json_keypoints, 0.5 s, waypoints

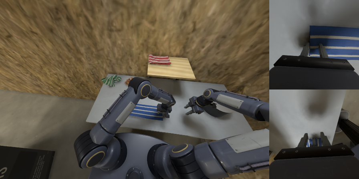R 400 -349 141, -1 22 -97, -100 0 1, 44. L 412 -181 13, 0 4 -100, 3 100 4, 33. Base. Head 8 52. Camera 47 8 791, 61 9 -79, 14 -99 0
{"right": {"points": [401.3, -376.4, 258.0, 432.3, -349.2, 140.9, 368.1, -349.5, 141.4]}, "left": {"points": [411.6, -186.2, 133.0, 412.5, -154.9, 14.2, 410.7, -207.9, 12.1]}, "base": [0.0, 0.0, 0.000], "head": [0.140, 0.907]}

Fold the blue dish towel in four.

{"right": {"points": [401.5, -377.2, 258.3, 432.5, -350.0, 141.1, 368.3, -350.3, 141.7]}, "left": {"points": [411.0, -182.3, 131.0, 411.7, -158.8, 11.9, 410.3, -196.1, 10.4]}, "base": [0.0, -0.1, 0.000], "head": [0.138, 0.907]}
